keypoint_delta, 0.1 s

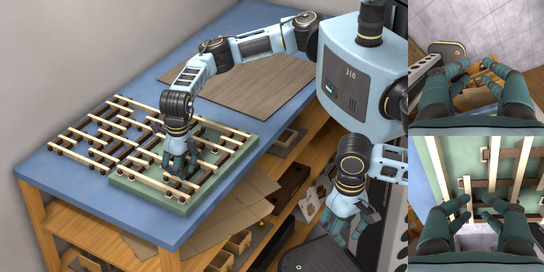R -122 1045 1243, -1 100 0, 60 1 80, 19, tips 18 -17 131, 19 18 131, -19 18 131, -19 -17 131. L 252 967 913, -1 100 0, -88 -1 -47, 20, tips 19 18 131, 19 -18 131, -19 -18 131, -19 18 131. Base. Camera 1911, -3 60 80, 100 6 0

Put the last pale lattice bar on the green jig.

R507498556494499501506499504t500500500i500500500m500500500r500499500 L500500501499500499499500499t500499500i500500500m500501500r500500500 B500500500
